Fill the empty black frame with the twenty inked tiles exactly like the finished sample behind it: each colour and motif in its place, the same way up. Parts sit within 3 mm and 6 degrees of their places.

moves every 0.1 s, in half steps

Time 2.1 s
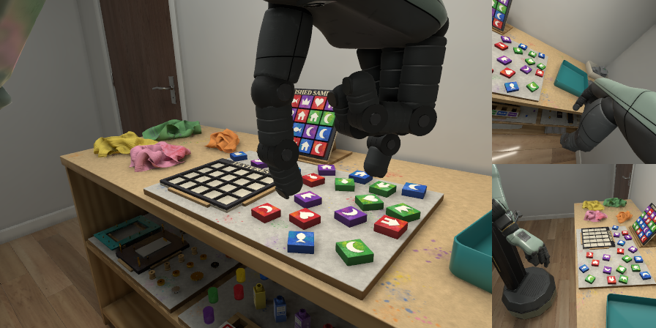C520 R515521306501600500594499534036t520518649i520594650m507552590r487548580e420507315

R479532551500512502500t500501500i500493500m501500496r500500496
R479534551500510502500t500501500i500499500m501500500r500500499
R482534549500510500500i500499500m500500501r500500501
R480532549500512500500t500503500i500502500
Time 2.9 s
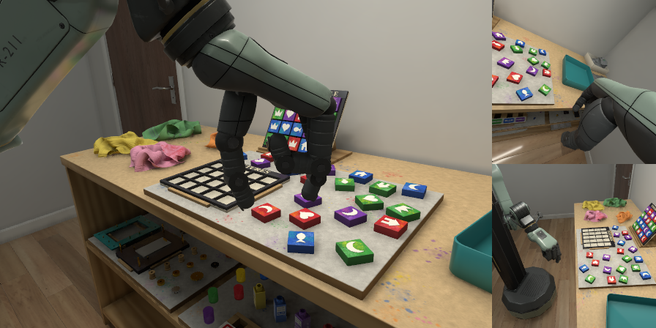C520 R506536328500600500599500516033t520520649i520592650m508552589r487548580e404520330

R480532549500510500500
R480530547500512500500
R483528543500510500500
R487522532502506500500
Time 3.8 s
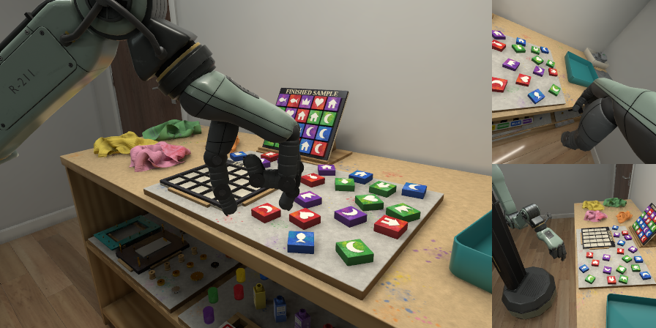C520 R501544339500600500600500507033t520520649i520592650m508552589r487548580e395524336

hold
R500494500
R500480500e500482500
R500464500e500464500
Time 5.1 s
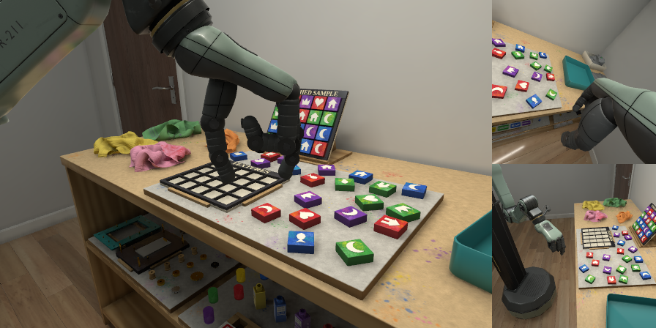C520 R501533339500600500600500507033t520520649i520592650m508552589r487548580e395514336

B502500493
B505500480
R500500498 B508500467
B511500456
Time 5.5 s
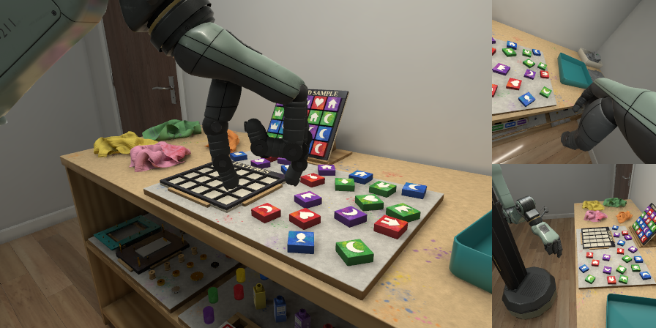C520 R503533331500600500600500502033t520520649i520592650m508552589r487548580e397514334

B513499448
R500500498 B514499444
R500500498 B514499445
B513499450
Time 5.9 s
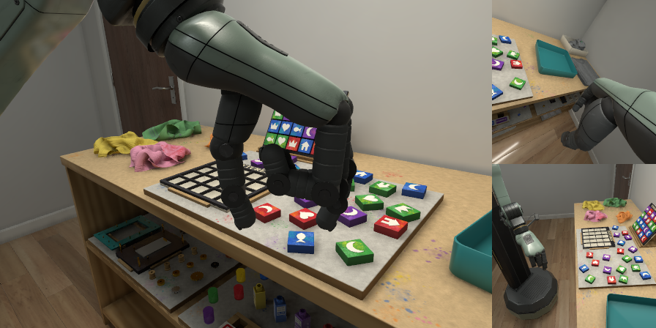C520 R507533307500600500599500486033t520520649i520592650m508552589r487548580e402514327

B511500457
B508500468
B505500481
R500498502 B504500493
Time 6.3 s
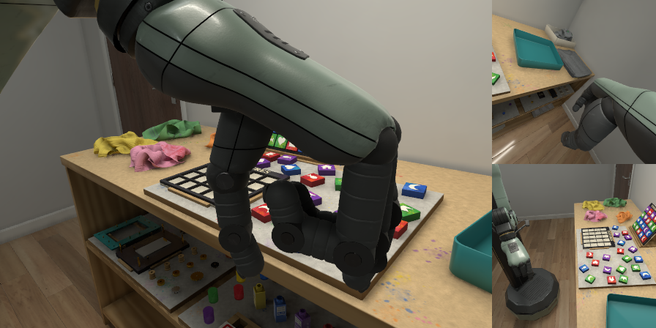C520 R508533292500600501597500476033t520520649i520592650m508552589r487548580e405514323

R499498504 B509500500
B520500501
B532500501
B542500500
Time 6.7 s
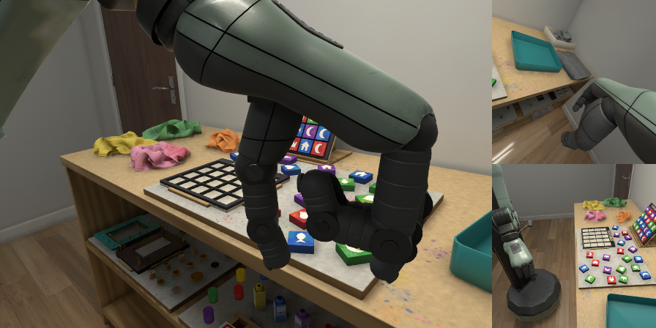C520 R515532294501600500597500475033t520520649i520592650m508552589r487548580e413514324

B549500500
B554500500
B555500500
B554500500
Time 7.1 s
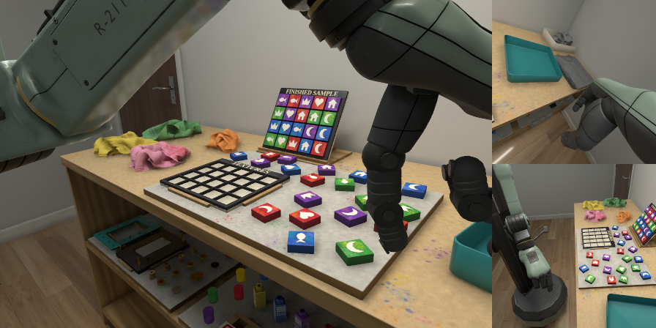C520 R538533299500600500597500475033t520520649i520592650m508552589r487548580e436514329

B550500500
B544500500
B534500500
B523500500
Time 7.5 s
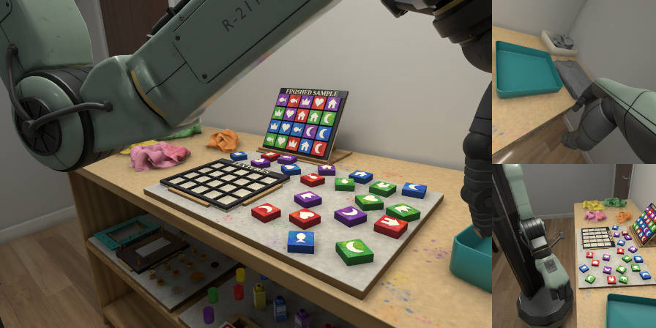C520 R558533302500600500597501475033t520520649i520592650m508552589r487548580e455514333

B511500500
B503500503
B500500511
B499500521
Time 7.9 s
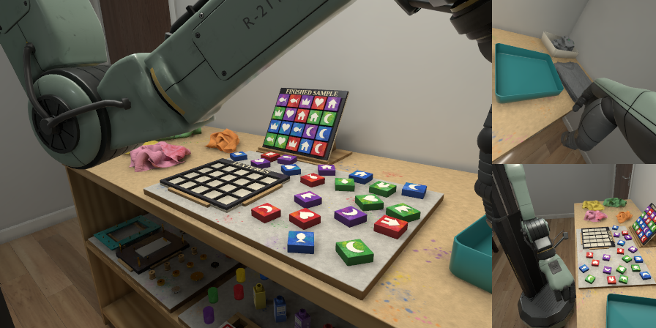C520 R560533305500600500597500477033t520520649i520592650m508552589r487548580e458514334

R504502503 B499500531
R503502505 B500500539
B500500546
B500500552
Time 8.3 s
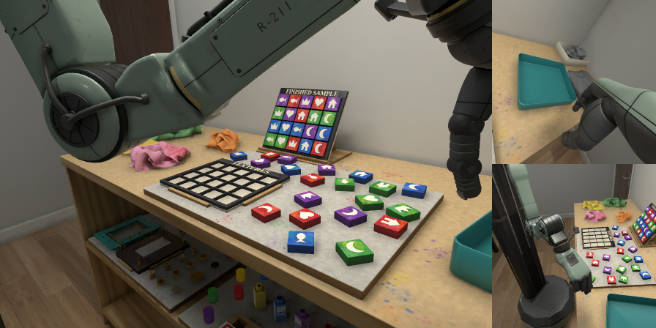C520 R564533323500600500599500488033t520520649i520592650m508552589r487548580e458514340

B500500558
R500500502 B500500562
B500500563
B500500564
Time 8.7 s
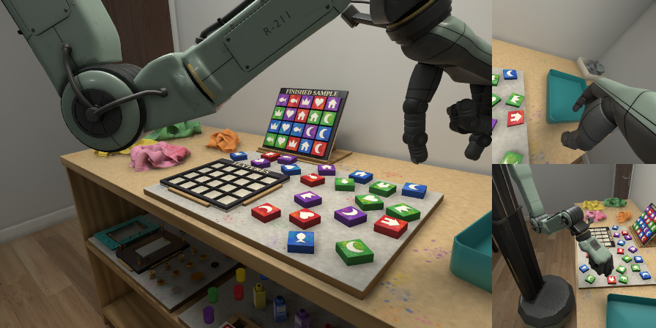C520 R564533353500600500600500506033t520520649i520592650m508552589r487548580e458514350

B500500563
B500500560
B500500556
B500500551
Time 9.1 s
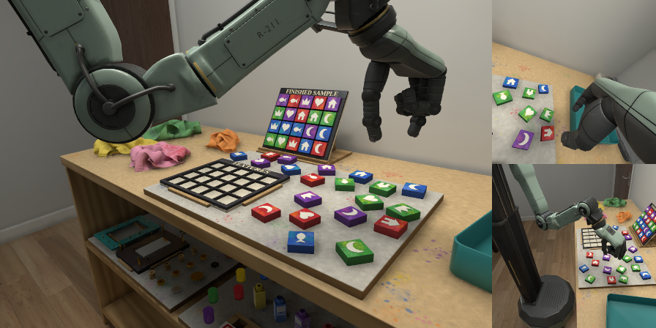C520 R560533382500600500597500525033t520520649i520592650m508552589r487548580e455514360

B500500544
R500498498 B500500535
B500500527
R500500498 B500500518
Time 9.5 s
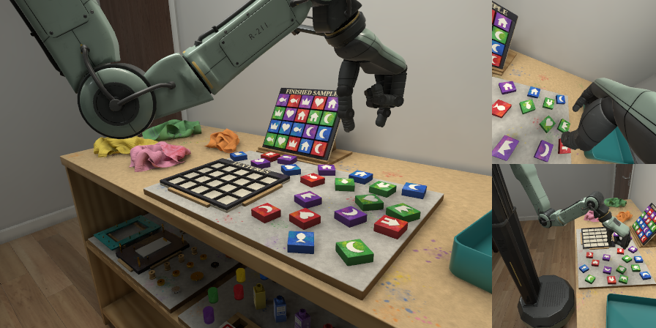C520 R554533400500600500593500536033t520520649i520592650m508552589r487548580e453514366

R501500496 B500500508
hold
hold
hold
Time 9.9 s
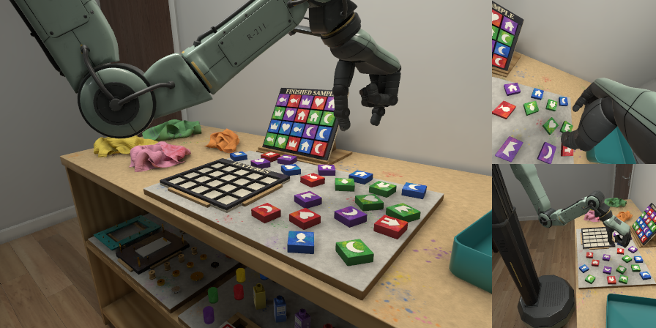C520 R553533401500600500593500537033t520520649i520592650m508552589r487548580e453514366

hold
R504510499
R513524495
R529552488
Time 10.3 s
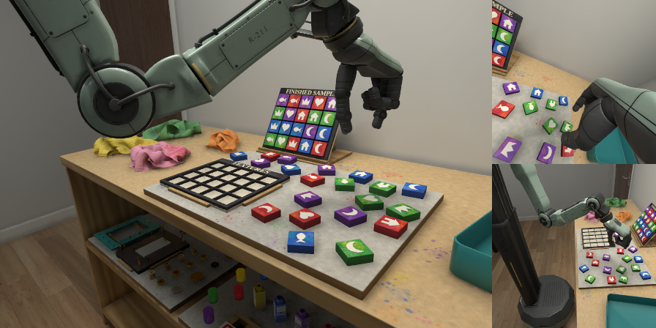C520 R555536401500600500593500537033t520520649i520592650m508552589r487548580e453514366

R544574483
R553594478
R558602475
R556600477
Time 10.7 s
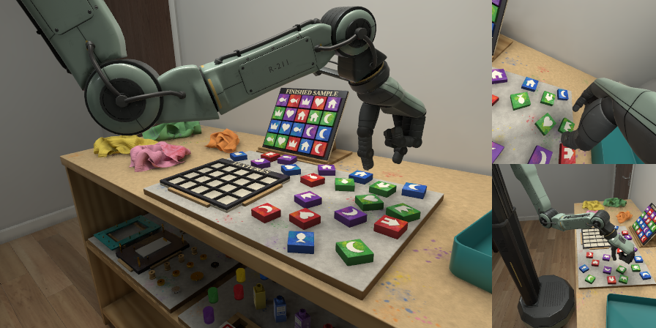C520 R566555396499600500593501537033t520520649i520592650m508552589r487548580e457512365

R549586480
R531560486499500496500
R518532493
R507512497
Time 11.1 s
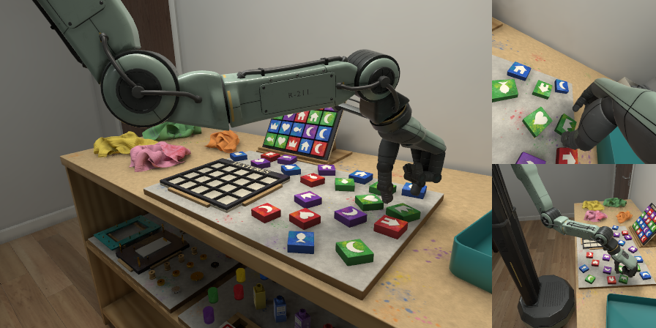C520 R574569393499600500593501537033t520520649i520592650m508552589r487548580e463510364

hold
hold
R500500500
hold
hold
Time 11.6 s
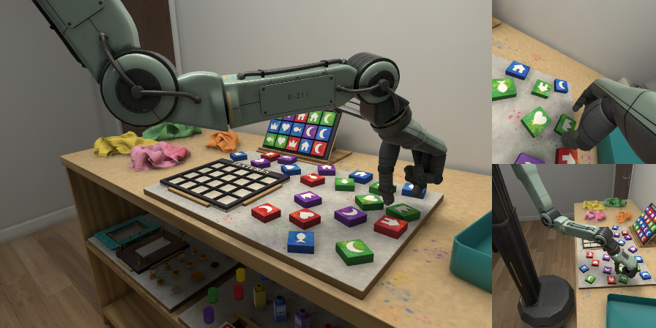C520 R574569393500600500593500537033t520520649i520592650m508552589r487548580e463510364

hold
R500500502
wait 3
R500514500
R500528498
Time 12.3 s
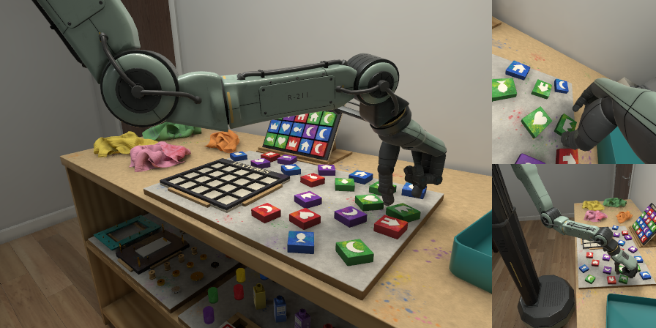C520 R574570393500600500593500537033t520520649i520592650m508552589r487548580e463510364

R500532498
R500528500t500502500i500498500
R500518500t500505500i500495500
R500508500
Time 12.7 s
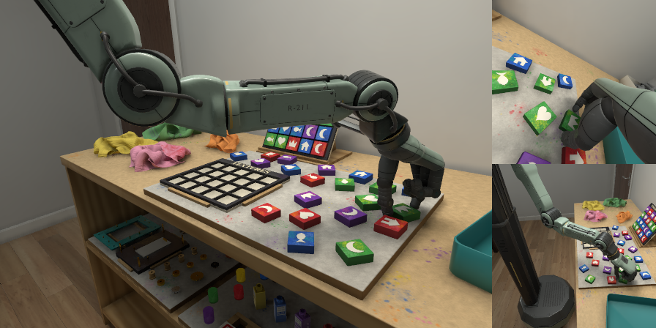C520 R574576393500600500593500537030t520522649i520590650m508552589r487548580e463509364

Rt500505500i500495500
Rt500501500i500499500
Rt500504499i500495499m500500498r500500498
Rt500504499m500500496r500500496
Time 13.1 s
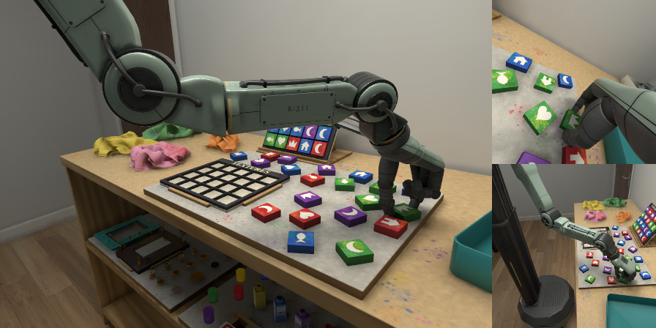C520 R574577393500600500593500537025t520525649i520586650m508552588r487548578e463509364

R500488500t500505499i500494499
R498476502m500500496r500500496
R495464503500498500500m500500496r500500497
R486458509500494500500m500500496r500501497
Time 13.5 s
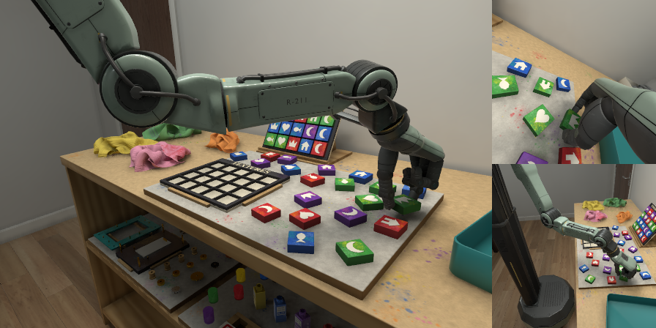C520 R573571394501600500592499538025t520525648i520586650m508553583r487548574e462510364

R464468525500480500500r500501498
R436484542500466500500
R412494559500454498500
R393500572500446498500m500501499r500501499
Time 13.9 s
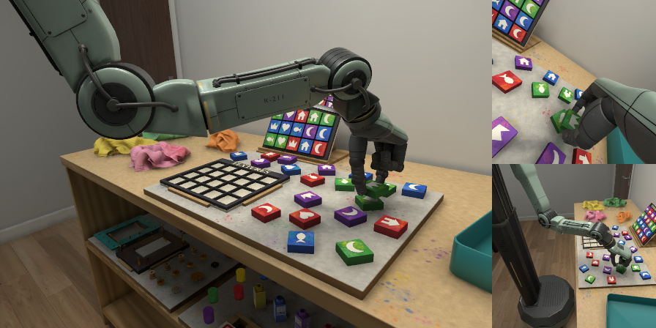C520 R558567404503600500578498562024t520525648i520586650m508553581r487549572e454514364

R386502577500440498500
R386502577500438498500
R384502578502438498500
R384502578502440498500
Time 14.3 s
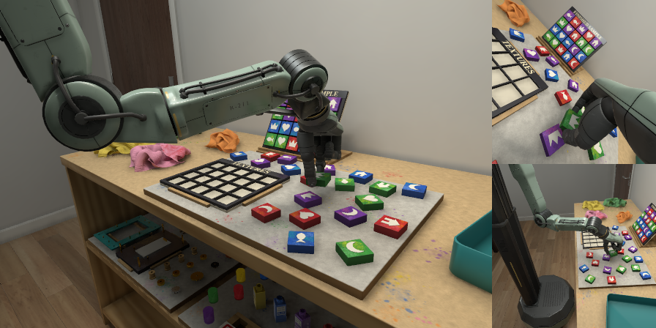C520 R533567421506600501542496591025t520525648i520586650m508553580r487550571e441517364

R384502576504440499500
R386502577504438501500
R386502577504438501500
R386502577504438501500
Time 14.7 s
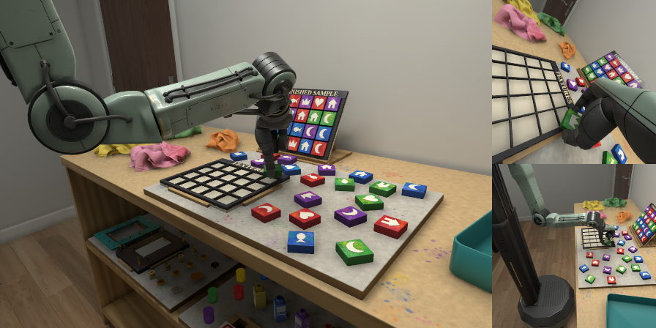C520 R508567437506600506498494600025t520525648i520586650m508553580r487550571e434519365

R386502577504438501500
R386500577504440501500
R386502578506440501500
R388502577506440501500
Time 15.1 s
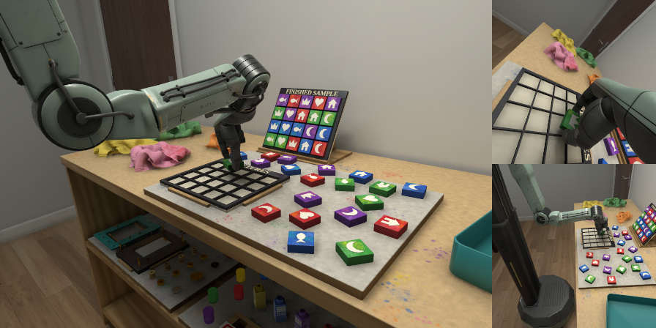C520 R483567454504599510454492588025t520525648i520586650m508553580r487550571e433518368

R398504569505444503500
R412508559504452503500
R438506542504466503500
R462504525504480503500
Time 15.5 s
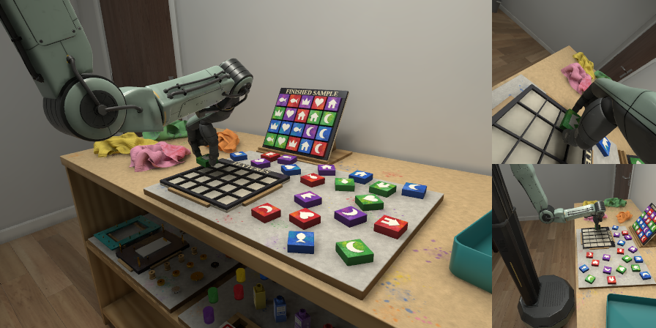C520 R466568465500599513429491570025t520525648i520586650m508553580r487550571e435517375

R485502511
R495502503502498502500
hold
hold
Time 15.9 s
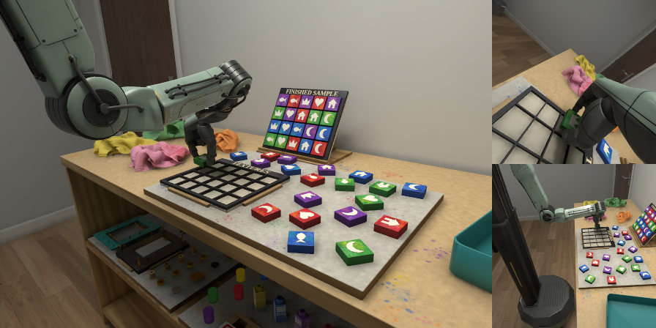C520 R465569466498599514427489568025t520525648i520586650m508553580r487550571e435517376

R500512500502498500500
R500522500502496498500
R500518500
R500512500
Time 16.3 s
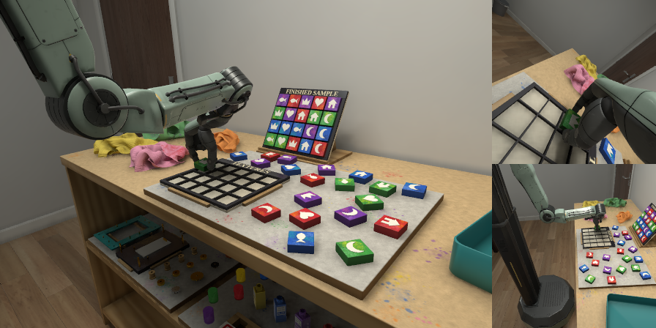C520 R465572466499599515426489567025t520525648i520586650m508553580r487550571e435517376

R500506498
R501504496
R500504498
R500506500498500500500
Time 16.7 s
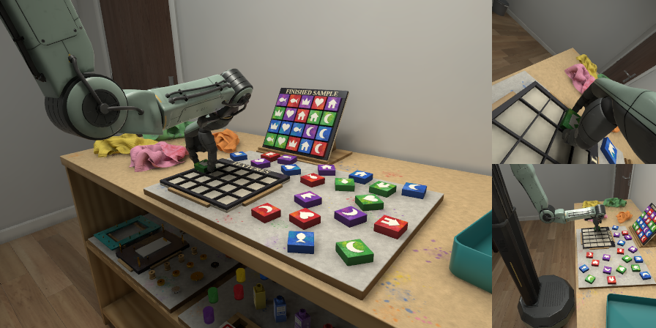C520 R465573466499599515426489567025t520526648i520586650m508553580r487550571e435517376

R501506504489498502500
R501506506481498504500
R501502504485500503500
R502500502
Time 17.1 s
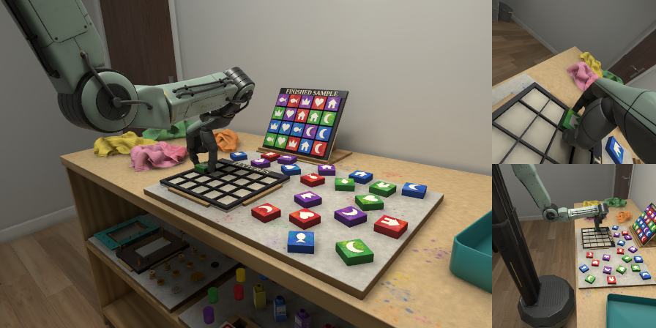C520 R465574467497600505426494567025t519526648i520586650m508553580r487550571e438515381

hold
hold
hold
hold
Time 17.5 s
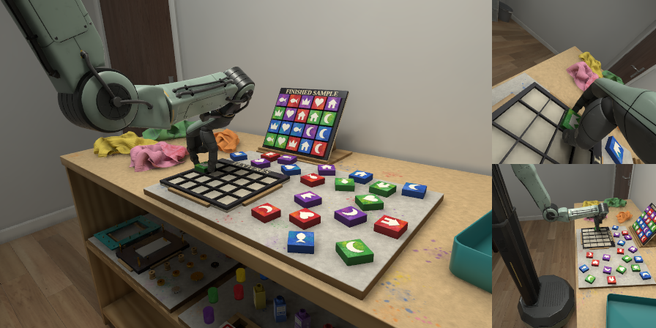C520 R465574467497600505426494567025t519526648i520586650m508553580r487550571e438515381

R500502498
Rt499504499
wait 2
Rt500502500i501497500
Rt501500500i500500501
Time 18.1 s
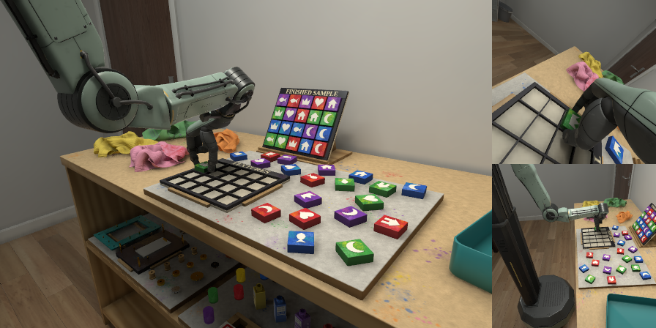C520 R465574466497600505426494567025t519526648i519586650m508553580r487550571e438515381

Rt500499500i500501500
hold
Rt500499500i500501499
Rt500498500i500501500
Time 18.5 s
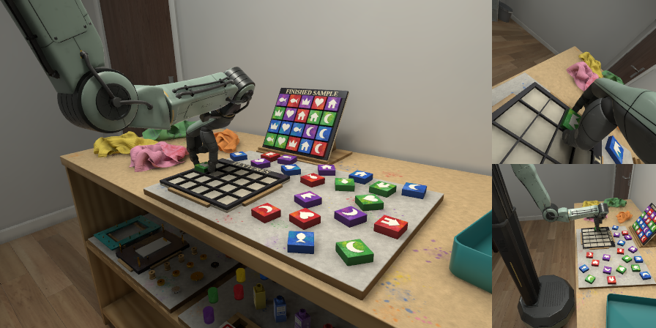C520 R465574466497600505426494567027t519524648i519587650m508553580r487550571e438515381

Rt500498500i500502500
R498502500i500503500
R498498502t500498500i500505500
R498488502t500498500
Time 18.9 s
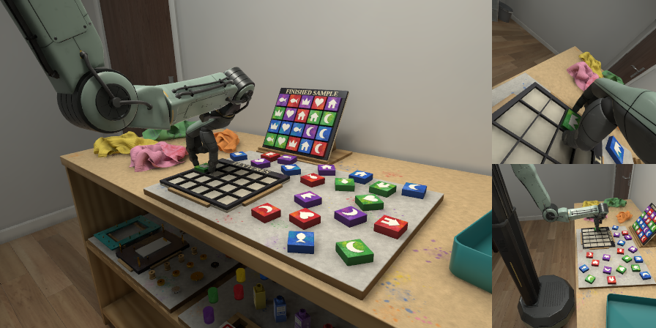C520 R465574466497600505426494567030t519522648i519590650m508553580r487550571e438515381

R502476502m500499503r500499503
R505470505500502500500m500499506r500499505
R518472522500510500500t500499500i500499500m500500507r500499506
R535482548498520500500m500500505r500499505
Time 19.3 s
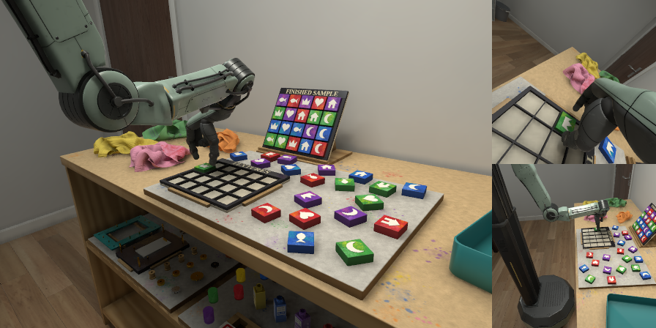C520 R466569468497600505428494569032t519521648i519592650m508552586r487549576e439515382

R556492573496530499500m500500503
R571498592495538497500m500500502
R576502597495540497500r500500501
R571504592496538497500m500500501
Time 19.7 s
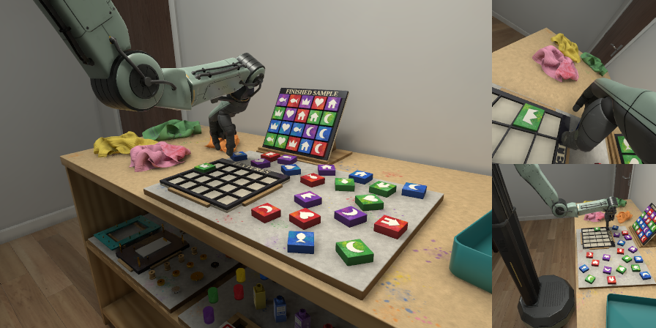C520 R480568487499600501449499586032t519521648i519592650m508553589r487548579e448508395

R554506573498530498500
R533506546500518498500
R518504522503510496500
hold
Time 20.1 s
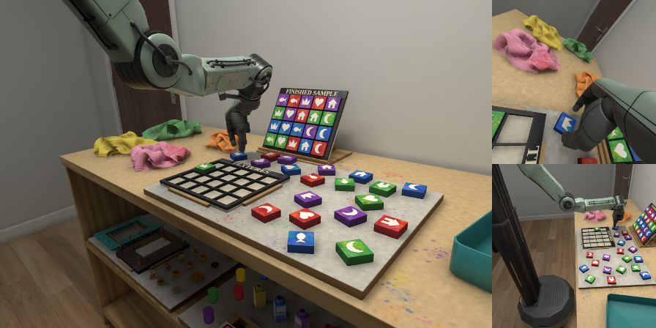C520 R489569498499600499463500593032t519521648i519592650m508552589r487548580e454501404

hold
hold
R500500500500500500500
R500508500
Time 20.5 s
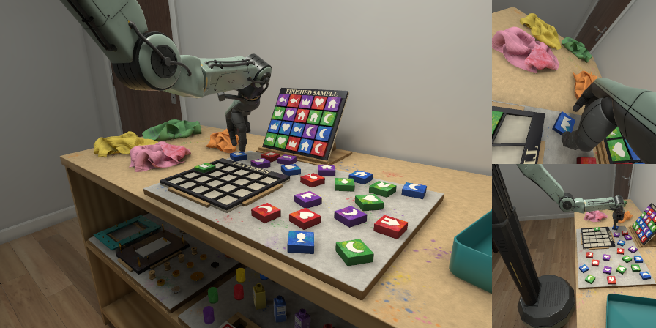C520 R489569498500600500463500593032t519521648i519592650m508552589r487548580e454502404

R500522502
R500530502
R500528500
R500522498t500503500i500497500
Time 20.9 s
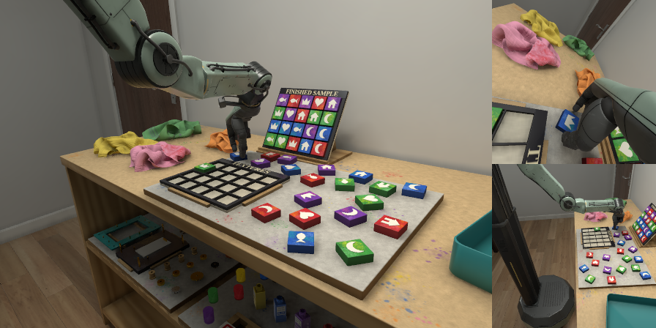C520 R489575498500600500463500593032t519521648i519592650m508552589r487548580e454501405

R500514500t500505500i500496500
R500506500i500496500
Rt500503500i500496500
Rt500503500i500496500
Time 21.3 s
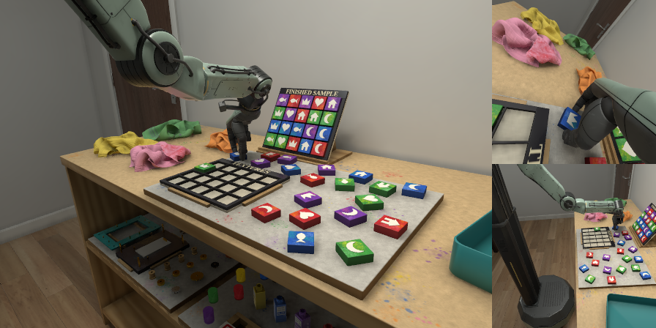C520 R489577498500600500463500593026t519525648i520588650m508552589r487548580e455501405

Ri500497500m500500499r500500499
R500494500t501503500i501497500m500500496r500500497
R500482500t501505499i501495499r500500496
R498468498m500500496
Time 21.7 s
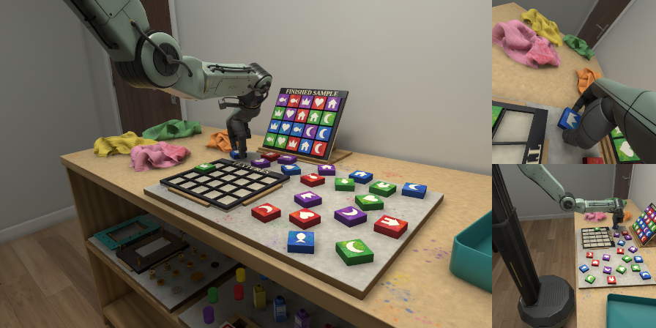C520 R489574498500600500463500593024t520526648i520586650m508552586r487548576e454501405

R493458493500498500500i500495499m500500496r500500497
R482462480502494498500m500500496r500500497
R466478458504486499500m500500497r500501497
R448492434504480499500t500505500
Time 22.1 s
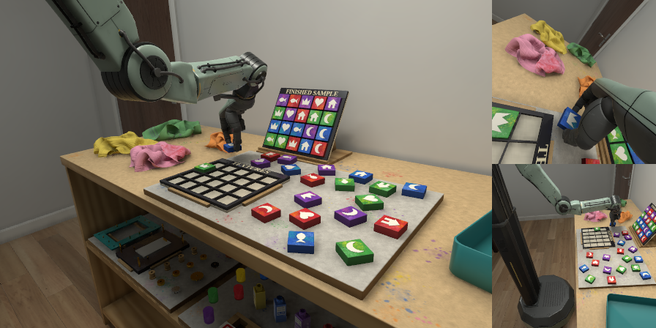C520 R484567492501600503457498590024t520526648i520586650m508552581r487549573e450506398

R432498414506474499500
R422502402508470500500m500501499r500501499
R421502400508468502500
R426504405508468502500
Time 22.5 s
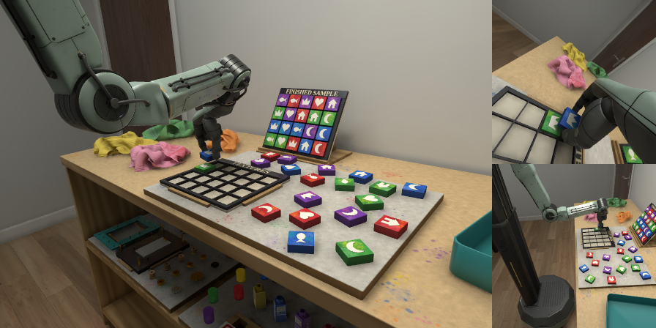C520 R467567471501599510438493578025t519526649i520586650m508553580r487550572e437516380

R434508415506472501500
R446510434504478503500
R466508458502486502500
R484506480
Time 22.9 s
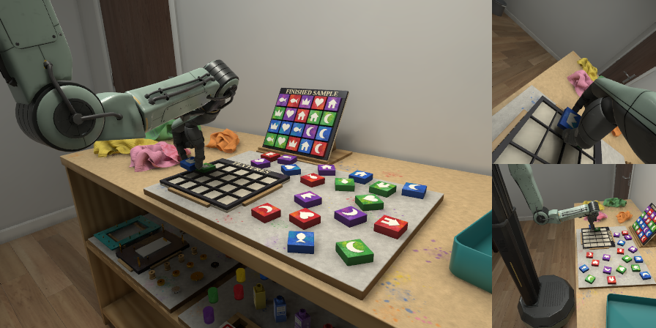C520 R457568459499599514428490568025t519526649i520586650m508553580r487550572e428519369

R493504493500498502500
R498500498500498502500
R500500500
hold
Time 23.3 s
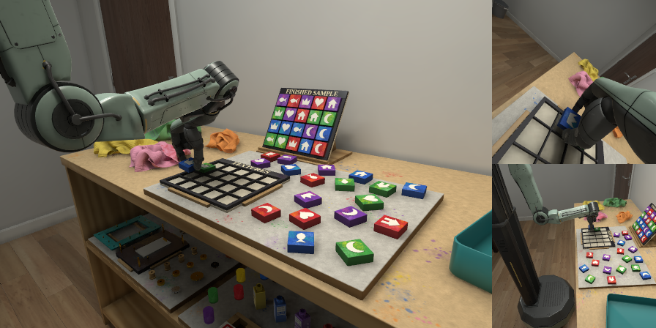C520 R457569458498599514427489568025t519526649i520586650m508553580r487550572e428519368

R500506500
R502516500498498500500
R502520500
R502516502498500498500
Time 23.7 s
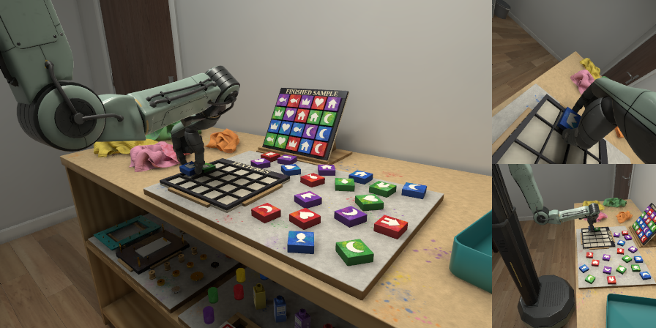C520 R457572458498599513427490567025t519526649i520586650m508553580r487550572e428519369

R500510500
R501504496
R501504496
R500506498
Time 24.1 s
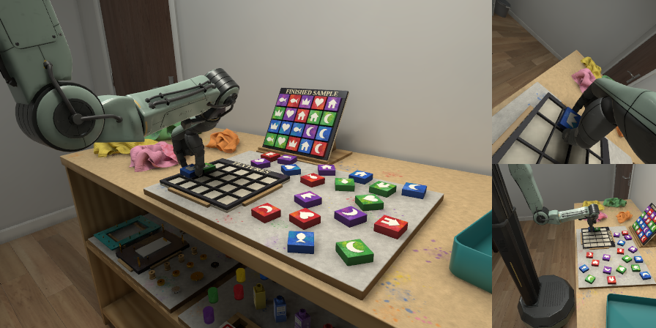C520 R457573458499599512427491567025t520526649i520586650m508553580r487550572e428519369

R500506502497500504500
R503506505490500510500
R503506505487498512500
hold
